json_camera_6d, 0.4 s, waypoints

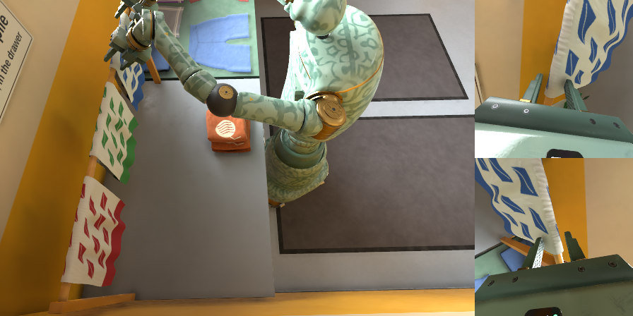R -397 -491 958, -76 29 58, -65 -30 -70, 42. L -397 -312 881, -76 28 58, 65 29 71, 43. Base. Camera 1896, -1 -41 -91
{"right": {"position": [-0.397, -0.491, 0.958], "rotation": [0.026, 0.909, -0.416, -0.650, -0.300, -0.698], "gripper": 0.042}, "left": {"position": [-0.397, -0.312, 0.881], "rotation": [-0.031, -0.913, 0.407, 0.645, 0.292, 0.706], "gripper": 0.043}, "base": [0.000, 0.000, 0.000]}

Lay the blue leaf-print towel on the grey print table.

{"right": {"position": [-0.395, -0.493, 0.959], "rotation": [0.026, 0.909, -0.416, -0.650, -0.301, -0.697], "gripper": 0.042}, "left": {"position": [-0.395, -0.314, 0.881], "rotation": [-0.032, -0.913, 0.407, 0.645, 0.292, 0.706], "gripper": 0.043}, "base": [0.000, 0.000, 0.000]}
